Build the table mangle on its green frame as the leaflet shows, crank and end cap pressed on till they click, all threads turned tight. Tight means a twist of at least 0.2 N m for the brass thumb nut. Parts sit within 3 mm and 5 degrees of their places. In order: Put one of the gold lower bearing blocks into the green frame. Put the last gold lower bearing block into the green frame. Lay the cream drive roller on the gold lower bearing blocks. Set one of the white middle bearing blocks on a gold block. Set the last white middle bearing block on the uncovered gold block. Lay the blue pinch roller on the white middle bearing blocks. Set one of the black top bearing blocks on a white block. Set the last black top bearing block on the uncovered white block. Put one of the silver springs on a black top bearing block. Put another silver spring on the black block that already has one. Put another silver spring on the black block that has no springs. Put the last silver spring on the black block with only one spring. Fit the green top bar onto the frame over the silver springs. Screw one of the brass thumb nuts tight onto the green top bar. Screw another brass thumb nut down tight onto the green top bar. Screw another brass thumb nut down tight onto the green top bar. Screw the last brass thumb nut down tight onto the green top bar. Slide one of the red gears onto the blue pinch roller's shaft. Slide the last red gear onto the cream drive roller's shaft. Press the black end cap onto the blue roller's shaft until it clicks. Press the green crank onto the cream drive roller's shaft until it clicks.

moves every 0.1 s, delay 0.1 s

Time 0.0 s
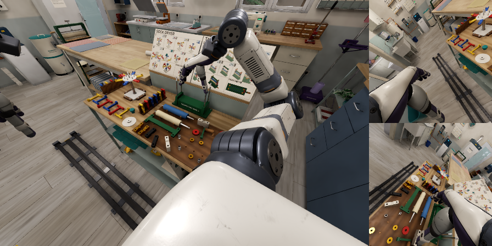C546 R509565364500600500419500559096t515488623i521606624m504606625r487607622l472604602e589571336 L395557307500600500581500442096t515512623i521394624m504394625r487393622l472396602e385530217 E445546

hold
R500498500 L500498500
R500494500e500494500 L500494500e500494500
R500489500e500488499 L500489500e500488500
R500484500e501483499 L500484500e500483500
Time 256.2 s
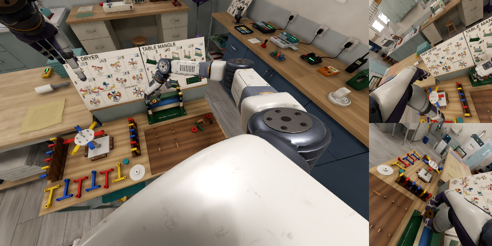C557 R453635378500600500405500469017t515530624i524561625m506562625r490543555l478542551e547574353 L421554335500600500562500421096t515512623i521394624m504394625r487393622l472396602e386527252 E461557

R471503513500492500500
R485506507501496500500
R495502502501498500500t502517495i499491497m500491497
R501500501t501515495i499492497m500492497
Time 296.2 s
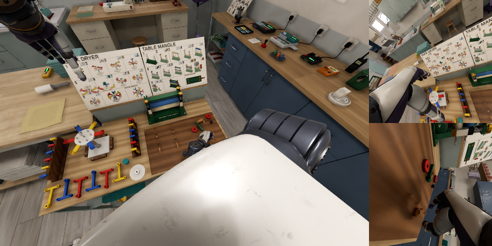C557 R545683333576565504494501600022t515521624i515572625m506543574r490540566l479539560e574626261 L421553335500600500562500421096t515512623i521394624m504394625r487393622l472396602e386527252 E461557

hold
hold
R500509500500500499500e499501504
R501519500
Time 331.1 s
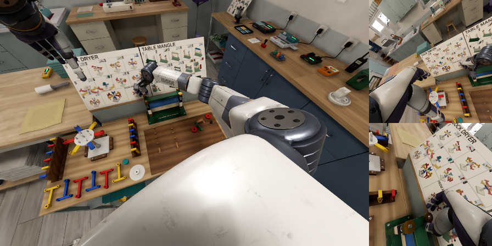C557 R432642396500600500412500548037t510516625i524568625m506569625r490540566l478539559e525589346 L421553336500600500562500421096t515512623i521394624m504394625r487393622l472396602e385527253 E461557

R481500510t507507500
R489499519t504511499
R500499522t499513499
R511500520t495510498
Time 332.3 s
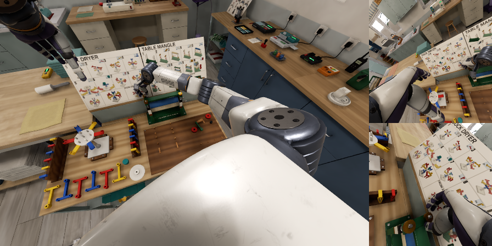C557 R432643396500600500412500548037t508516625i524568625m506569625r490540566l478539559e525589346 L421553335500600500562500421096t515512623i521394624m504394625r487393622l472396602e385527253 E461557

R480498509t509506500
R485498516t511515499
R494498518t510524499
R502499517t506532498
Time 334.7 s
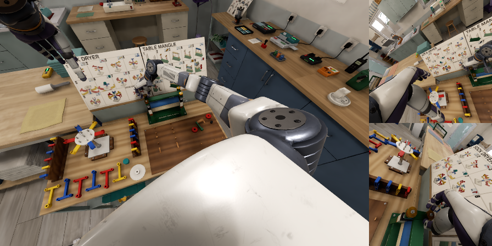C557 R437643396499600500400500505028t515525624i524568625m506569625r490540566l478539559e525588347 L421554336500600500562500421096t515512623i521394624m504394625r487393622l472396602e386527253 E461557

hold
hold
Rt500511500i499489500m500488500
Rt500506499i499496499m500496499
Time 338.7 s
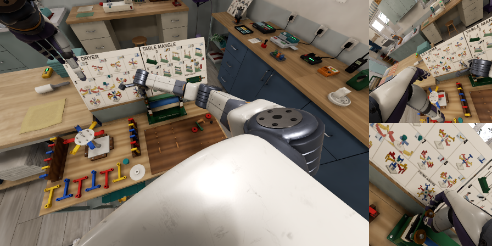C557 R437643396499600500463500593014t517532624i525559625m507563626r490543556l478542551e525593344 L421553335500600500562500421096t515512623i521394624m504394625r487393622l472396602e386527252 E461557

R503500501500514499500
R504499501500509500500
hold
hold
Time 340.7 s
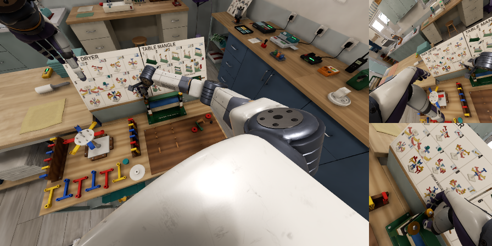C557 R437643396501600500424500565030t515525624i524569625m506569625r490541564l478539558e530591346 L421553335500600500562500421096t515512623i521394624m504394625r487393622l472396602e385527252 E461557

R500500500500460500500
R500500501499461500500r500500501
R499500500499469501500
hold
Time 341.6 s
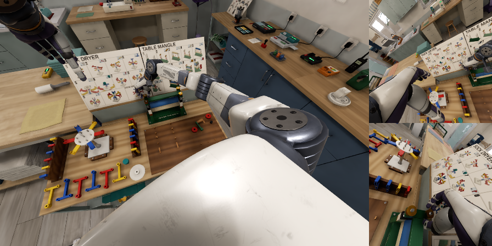C557 R437643396500600500400500506030t515525624i524569625m506569625r490541566l479539560e525586348 L421553336500600500562500421096t515512623i521394624m504394625r487393622l472396602e386527253 E461557

hold
Rt500504500i500497500m500497500
Rt500507497i499499498m500497497r500500499l500500499
Rt502519493i498495497m500492495r500500497l500500497
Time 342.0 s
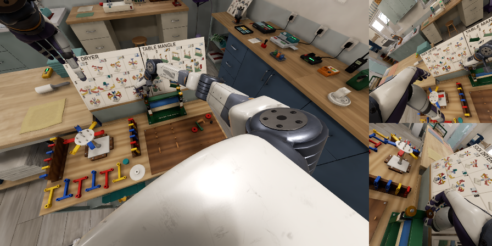C557 R437643396500600500400500506018t515530625i524561626m506564626r490541566l479539560e525586348 L421553336500600500562500421096t515512623i521394624m504394625r487393622l472396602e386527253 E461557

Rt503528488i498488495m499487493
R500500500500503501500t502523491i498490497m499488495r500500497
R499499500500509501500t501518494i499492498m500489496r500500497l501501497
R499499500500514500500t501519493i498491497
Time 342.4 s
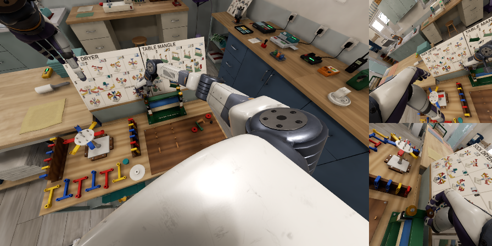C557 R437643396500600500400500508016t516533624i524562624m505565624r490541563l479539557e526586348 L421553335500600500562500421096t515512623i521394624m504394625r487393622l472396602e386527252 E461557

R499499501500516500500t501518494i499492498r500500497
R500499501500516500500r500500497l500500498
R500499501501515500500l500500498
R500500501501515500500r500501497l500500498
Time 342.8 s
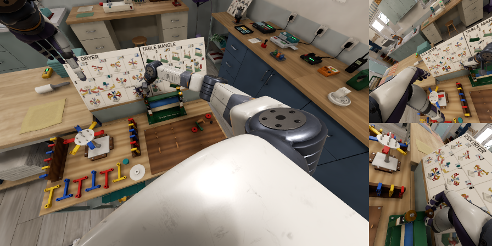C557 R437643396500600499404500529016t515532624i524561625m507565625r490541560l479540554e529587348 L421553335500600500562500421096t515512623i521394624m504394625r487393622l472396602e386527252 E461557

R500500501500516500500l500501498
R500499501500513500500t502522492i498491497m499488495
Rt502520493i498492497m499489496r499501499
Rl500501499
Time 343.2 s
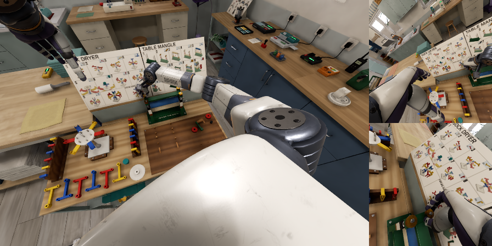C557 R437643396500600500412500548016t515532624i524561625m507564625r490541557l478541552e531587348 L421553336500600500562500421096t515512623i521394624m504394625r487393622l472396602e386527253 E461557

Rt502523491i498491497m499488495r500501499
Rt502526489i498489496m499487494r500501499
R501500501500504500500t502527489m500486494
R501499502500511500500
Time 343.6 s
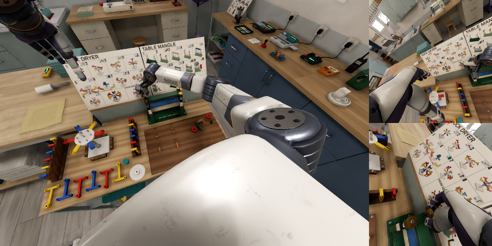C557 R437643396500600500413500549016t516532624i524561625m505564625r490542556l478542551e532588348 L421553336500600500562500421096t515512623i521394624m504394625r487393622l472396602e386527253 E461557

R501499502500516500500e500499501
R501499502500518500500
R501499502500514500500
R501499502500507500500
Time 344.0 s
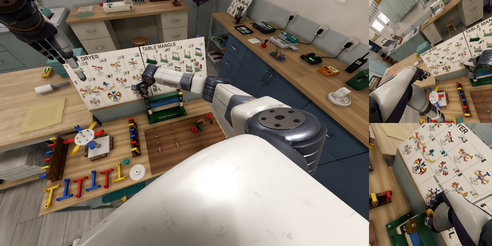C557 R437643396500600500426500568016t516532624i525561625m507564625r490543556l478542551e532588348 L421553336500600500562500421096t515512623i521394624m504394625r487393622l472396602e386527253 E461557

hold
hold
R501499502500507500500
R501499502500514500500
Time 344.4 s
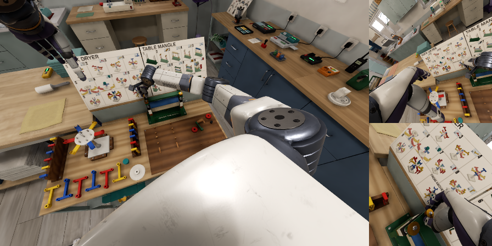C557 R437643396499600500429500570016t516532624i525561625m507564625r490543556l478542551e531588348 L421553336500600500562500421096t515512623i521394624m504394625r487393622l472396602e386527253 E461557

R501499502500518500500
R502499502500517499500
R502499502501511499500
hold
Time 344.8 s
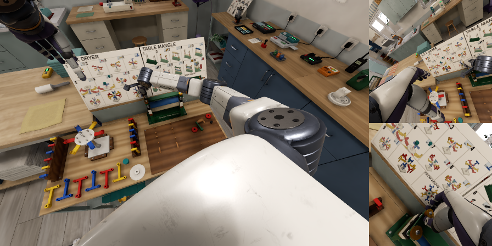C557 R437643396500600500448500585016t516532624i525561625m507564625r490543556l478542551e529590346 L421553336500600500562500421096t515512623i521394624m504394625r487393622l472396602e386527253 E461557

R502499502500501500500
hold
R502499502500501500500
R502499502500507499500
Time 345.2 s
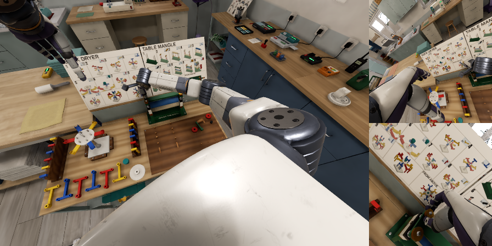C557 R437643396499600500449500586016t516532624i525561625m507564625r490543556l478542551e528590346 L421553336500600500562500421096t515512623i521394624m504394625r487393622l472396602e386527253 E461557

R502499502500514499500
R502499501500518500500
R502499501500517500500
R503499502500511499500
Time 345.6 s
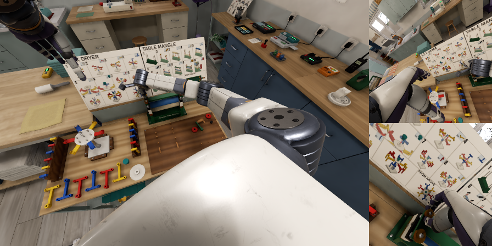C557 R437643396499600500464500593015t515532624i525561625m507564625r490543556l478542551e526591345 L421553336500600500562500421096t515512623i521394624m504394625r487393622l472396602e386527253 E461557

R503499502
hold
hold
R503499502500508500500
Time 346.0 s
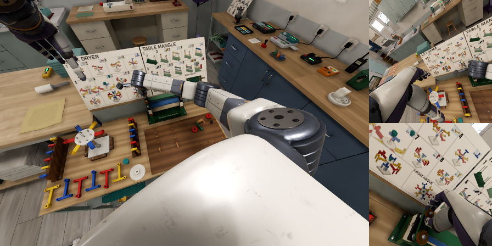C557 R437643396500600500473500596015t514532624i525561625m507564625r490543556l478542551e523591344 L421553336500600500562500421096t515512623i521394624m504394625r487393622l472396602e386527253 E461557

R503499502500515500500t505527489m499485493e489498498
R503499501500518499500
R503499501500517499500
R503499501500511500500
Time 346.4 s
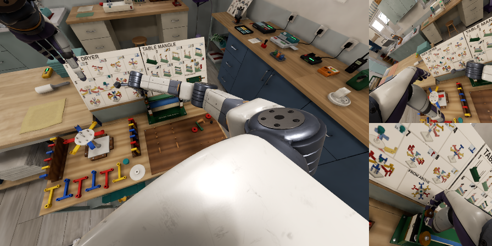C557 R437643396500600500492500600015t514532624i525561625m507564625r490543556l478542551e518591343 L421554335500600500562500421096t515512623i521394624m504394625r487393622l472396602e386527252 E461557

R504499501500505500500
R504499501t508527489m498485493
hold
hold
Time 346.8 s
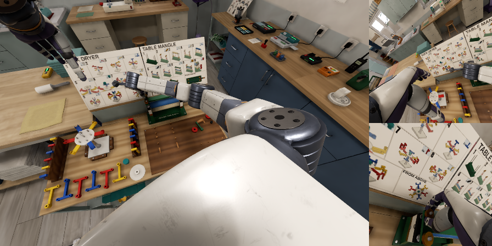C557 R437643396499600500499500600015t514532624i525561625m507564625r490543556l478542551e517591342 L421554335500600500562500421096t515512623i521394624m504394625r487393622l472396602e386527252 E461557

R504499501500508499500
R503499501499515499500
R503499501499518499500
R503499501500518499500
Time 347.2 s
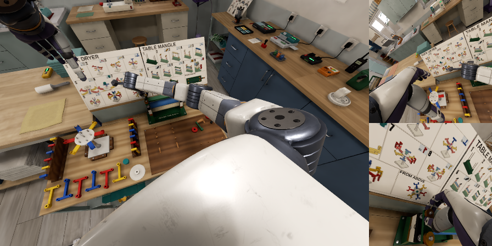C557 R437643396499600500508500600015t514532624i525561625m505563624r490543556l478542551e514591342 L421554335500600500562500421096t515512623i521394624m504394625r487393622l472396602e386527252 E461557

R504499501500512499500
hold
hold
hold
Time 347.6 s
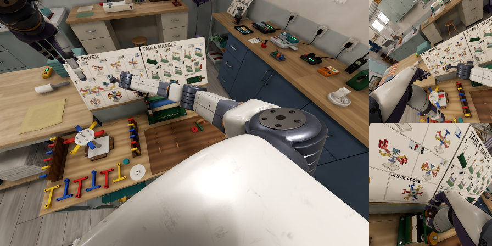C557 R437643396499600500524500597015t513532624i525561625m505563624r490543556l478542551e509590340 L421554335500600500562500421096t515512623i521394624m504394625r487393622l472396602e386527252 E461557

R504499500500508499500
R504499500500515499500t509527489i496489496
R504499500500519500500
R504499500500518500500
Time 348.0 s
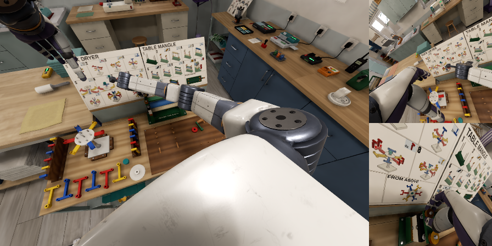C557 R437643396499600500536500593015t513532624i525561625m505563624r490543556l478542551e504589338 L421554335500600500562500421096t515512623i521394624m504394625r487393622l472396602e386527252 E461557

R505499500499512499500
Rt511527489i497488496
hold
R505499499
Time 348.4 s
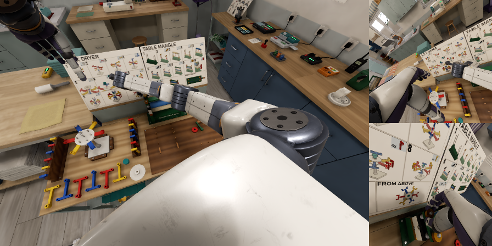C557 R437643396499600500548500588015t512532624i524561625m505564625r490543556l478542551e500588336 L421554335500600500562500421096t515512623i521394624m504394625r487393622l472396602e386527252 E461557

Rt509521493i498491497m500489496
Rt503507498i499497499m500496499
Rt500499500i500501500m500501500
Rt500497500i499504500m500503500
Rt500495500i500505500m500505500
Rt502494500i499506500r500500503l500498504
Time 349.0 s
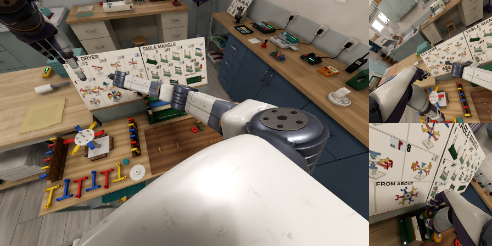C557 R437643396500600500549500587021t512529624i525564625m505566625r490543556l478542551e500588337 L421554335500600500562500421096t515512623i521394624m504394625r487393622l472396602e386527252 E461557

Rt503495500m501502500r500499504l500499503
Rt503498500r500498507l501498506
R499501500500497500500r500499504l500500503
R498500501500482500500r500501504l500500503e521504510
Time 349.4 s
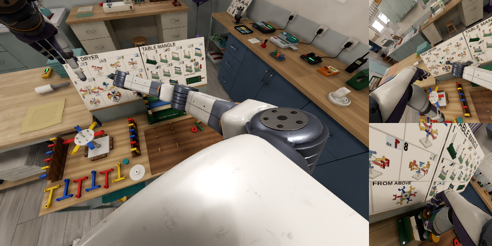C557 R437643396500600500549500587030t515524624i524569625m506569625r490541561l478540556e500588337 L421554335500600500562500421096t515512623i521394624m504394625r487393622l472396602e386527252 E461557

R498500501500465500500r500500502l500500502
R499500500500455500500r500500502
R500501499499453500500
R501500499499453500500r500500502l501500501e543500514
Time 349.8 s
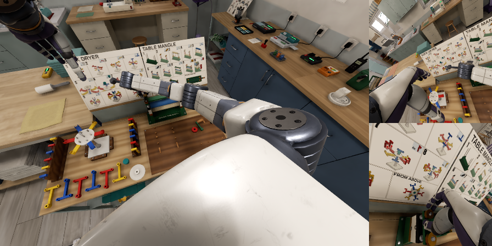C557 R436643396500600500510500600029t515525624i524569625m506569625r490541564l478540558e513591342 L421553335500600500562500421096t515512623i521394624m504394625r487393622l472396602e386527253 E461557

R500500499500454500500r500499501
R500500499500454501500r500499501
R500500499499454501500r500499501l500499501
R501500499499457501500e515487509
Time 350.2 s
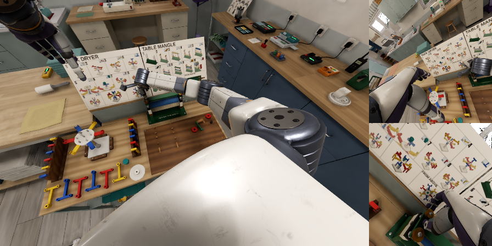C557 R436643396501600500445500584029t515525624i524569625m506569625r490541565l479540559e528590346 L421553335500600500562500421096t515512623i521394624m504394625r487393622l472396602e386527252 E461557

R501500500500459501500
R500499501500471501500
R499499501500487501500
hold
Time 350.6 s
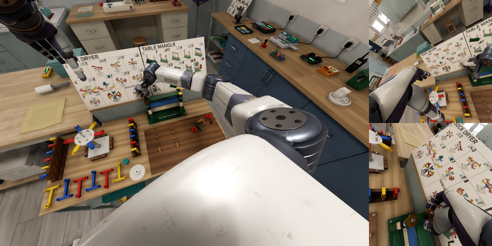C557 R437643395500600500409500541029t515525624i524569625m506569625r490540566l478539560e531586349 L421553335500600500562500421096t515512623i521394624m504394625r487393622l472396602e385527252 E461557

R500500500
Ri500499500
Rt500511500i500488500m500489500
hold
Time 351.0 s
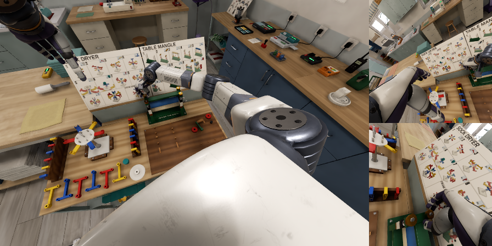C557 R437643396500600500408500540029t515525624i524569625m506569625r490540566l478539560e531586349 L421553336500600500562500421096t515512623i521394624m504394625r487393622l472396602e386527253 E461557

Ri499494500m500493500
Rt500501499m500498498
R500501500500499500500t501514495i498494497m500493496r500500498l500500498
Rt503526490i498487495m499487494r500500497l501500497
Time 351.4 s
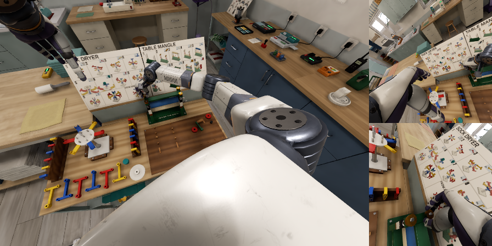C557 R437643396500600500408500540019t515529625i524562626m506564626r490540566l478539560e531586349 L421553336500600500562500421096t515512623i521394624m504394625r487393622l472396602e386527253 E461557

R500500500t504532487i497484494m499484493
Rr500500497l501501497
R500500500500504500500i497486495m500484493r500500497
R500500501500510500500t501522492i499490497m501487495l501500498
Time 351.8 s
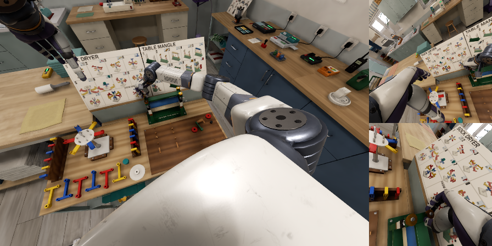C557 R436643395500600500408500539015t516531624i523560625m505563625r490540563l479539557e531586349 L421553335500600500562500421096t515512623i521394624m504394625r487393622l472396602e386527253 E461557

R500500501500515500500t500520493i499491497m501488495r500500497l500500498e502498501
R501500501500516500500t498520493l500500498
R501500502500516500500m499487495r500501497l500500498
R501500502500516500500i498492497l500501498
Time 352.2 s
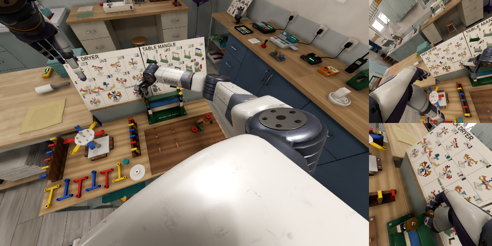C557 R436643395499600500418500558014t515532624i524558625m507564626r490540559l479540554e532586349 L421554336500600500562500421096t515512623i521394624m504394625r487393622l472396602e386527253 E461557

R501500503500516499500t502523491i498491497m499485494r500501498
R502500503500516499500t504526489i498490496m499483492
R503500503500512500500t506529487i497489495m499481491r499501499l500501499
Ri497490496
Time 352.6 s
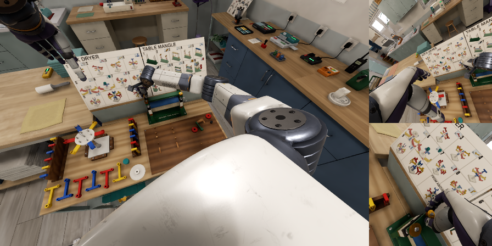C557 R436643395500600500431500573014t512532624i524557625m506564626r490541557l479541552e531587348 L421554336500600500562500421096t515512623i521394624m504394625r487393622l472396602e386527253 E461557

Rt508531487i497489496m499479491l500501499
Rr500501499
R503500504500501499500t508529488i498490496m499480491
Rt504515495i499495498m499490496
Rt499500500i500501500m499500500r500499501
